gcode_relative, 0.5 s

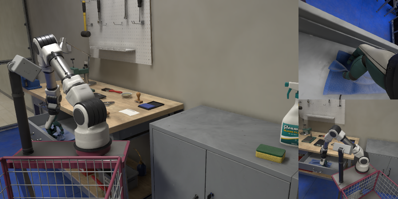R 646 228 46, 23 -41 -88, -34 81 -47, 19, tips 15 23 124, 15 71 126, 6 43 74, -10 40 66. Camera -821 -439 684, 96 6 -28, 6 -100 -3

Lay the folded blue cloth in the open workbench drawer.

G91 G1 X-15.8 Y14.9 Z8.0 A18.8 B8.0 C0.4 S18.9
